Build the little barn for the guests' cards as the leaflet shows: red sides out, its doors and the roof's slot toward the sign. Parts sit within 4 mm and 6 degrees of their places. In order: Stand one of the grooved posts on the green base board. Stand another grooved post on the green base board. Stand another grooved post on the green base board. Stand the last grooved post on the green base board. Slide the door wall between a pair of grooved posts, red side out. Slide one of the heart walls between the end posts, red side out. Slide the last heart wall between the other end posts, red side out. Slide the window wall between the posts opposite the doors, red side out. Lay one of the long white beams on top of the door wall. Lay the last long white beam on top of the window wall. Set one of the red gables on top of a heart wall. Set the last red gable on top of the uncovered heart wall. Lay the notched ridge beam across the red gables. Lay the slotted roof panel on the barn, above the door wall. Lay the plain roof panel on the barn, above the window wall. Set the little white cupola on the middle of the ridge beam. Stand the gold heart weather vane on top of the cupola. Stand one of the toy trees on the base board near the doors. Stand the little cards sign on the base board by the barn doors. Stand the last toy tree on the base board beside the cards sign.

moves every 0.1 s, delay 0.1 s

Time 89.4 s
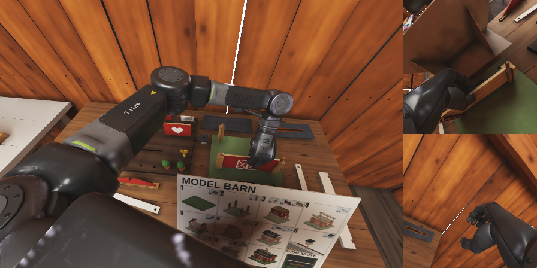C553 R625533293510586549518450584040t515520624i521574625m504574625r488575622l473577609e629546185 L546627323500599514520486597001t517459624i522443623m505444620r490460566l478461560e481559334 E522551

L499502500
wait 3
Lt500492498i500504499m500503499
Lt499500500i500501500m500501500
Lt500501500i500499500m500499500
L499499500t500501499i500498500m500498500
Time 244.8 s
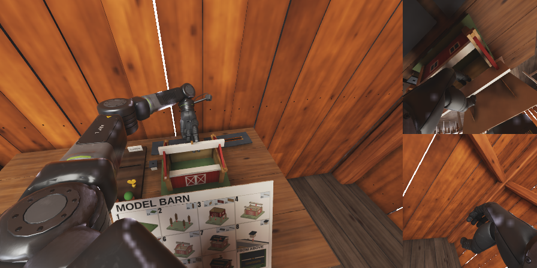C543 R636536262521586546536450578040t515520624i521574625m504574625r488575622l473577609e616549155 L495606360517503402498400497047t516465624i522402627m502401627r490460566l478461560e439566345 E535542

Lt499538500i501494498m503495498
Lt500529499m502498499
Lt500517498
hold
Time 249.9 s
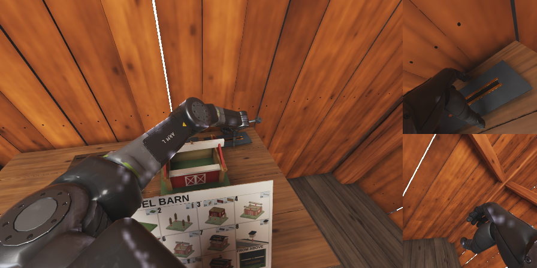C543 R636536262521587546536450578040t515520624i521574625m504574625r488575622l473577609e616549156 L540650411500600500521500402096t515512623i523398626m506394625r490460566l478461560e492565340 E535542

L498511501
L498507501
hold
L499500500
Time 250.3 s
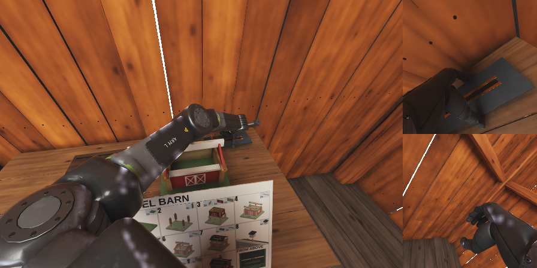C543 R636536262521587546537450578040t515520624i521574625m504574625r488575622l473577609e616549155 L540653411500600500521500402096t515512623i523398626m506394625r490460566l478461560e493569338 E535542

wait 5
L498499499
hold
L498499500i501496499
Li501495498
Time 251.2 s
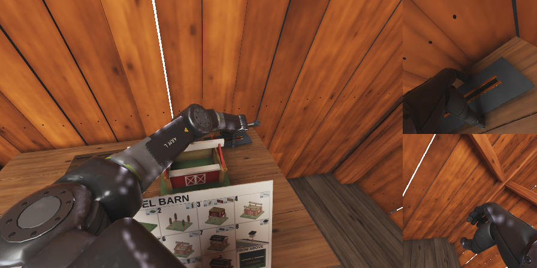C543 R636536262521587546537450578040t515520624i521574625m504574625r488575622l473577609e616549155 L540653411500600500521500402096t515512623i523398625m506394625r490460566l478461560e493569339 E535542

Li501496499
hold
Lt501497501i497503501m498509501
Lt502489503i498509503m497509501
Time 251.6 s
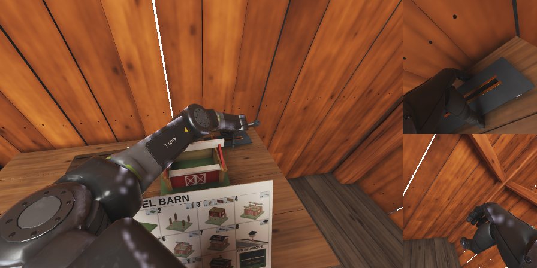C543 R636536262521587546537450578040t515520624i521574625m504574625r488575622l473577609e616549155 L540653411500600500521500402096t515512623i524393624m506394625r490460566l478461560e493569338 E535542

Lt503479504i500509503m497509501
Lt502478503i503509502m497509500
Lt501478502i503509502m497509500
Lt499478502i503510502
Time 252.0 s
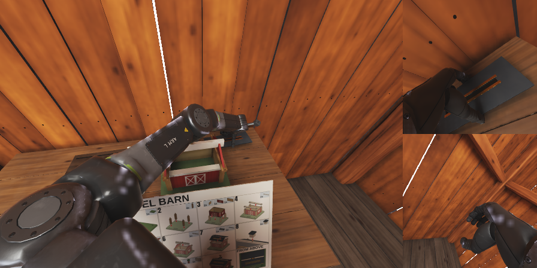C543 R636536262521587546537450578040t515520624i521574625m504574625r488575622l473577609e616549156 L540653411500600500521500402090t517504625i523399626m503400626r490460566l478461560e493569339 E535542

Lt498478501
Lt497477501i501510502
hold
Li500510502
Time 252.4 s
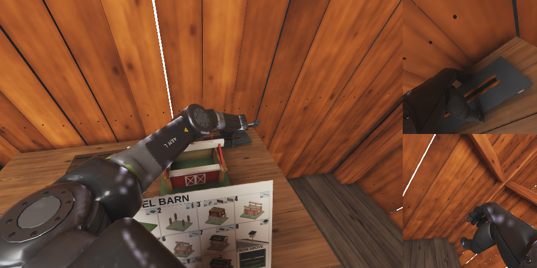C543 R636536262521587546537450578040t515520624i521574625m504574625r488575622l473577609e616549156 L540653411500600500521500402089t516503625i525399626m501399626r490460566l478461560e493569339 E535542

hold
hold
L499495500e496499502
L499489500e492494504
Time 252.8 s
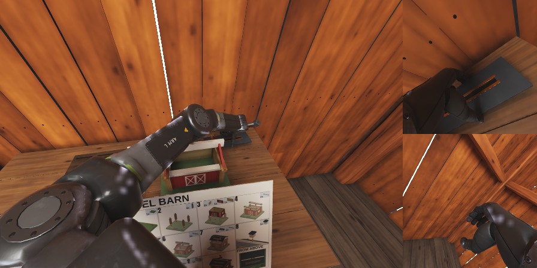C543 R636536262521587546537450578040t515520624i521574625m504574625r488575622l473577609e616549155 L540653411500600500521500402089t515503625i525399626m501399626r490460566l478461560e493569339 E535542

L498480500e489488508
L499473500e487483508
L499468499e486483509
L499466499
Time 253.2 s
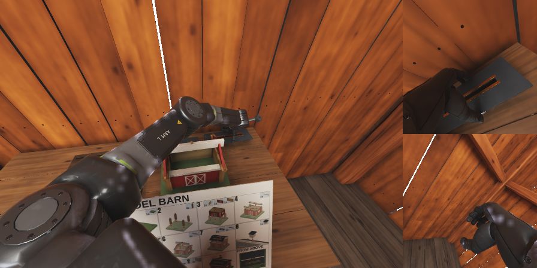C543 R636535262521586546536450578040t515520624i521574625m504574625r488575622l473577609e616549155 L540644411500600500521500402089t515503625i525399626m501399626r490460566l478461560e487563342 E535542

L498466500
L498466500
L499467500
L499467500
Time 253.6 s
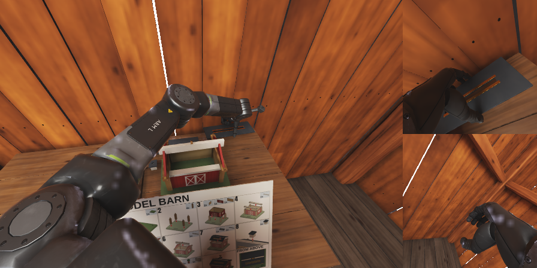C543 R636535262521587546537450578040t515520624i521574625m504574625r488575622l473577609e616549155 L540632411500600500521500402089t515503625i525399626m501399626r490460566l478461560e484557344 E535542

L499466499e495479502
L498466499e494478501
L497468498499502500500e491479501
L496470496499505500500
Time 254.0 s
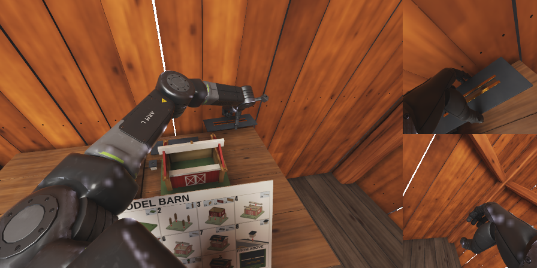C543 R636535262521587546537450578040t515520624i521574625m504574625r488575622l473577609e616549155 L540618411500600500520500402089t515503625i525399626m501399626r490460566l478461560e480546345 E535542

L492475491497512500500
L488478487496519500500
L485483483494525500500
L483485479494528500500
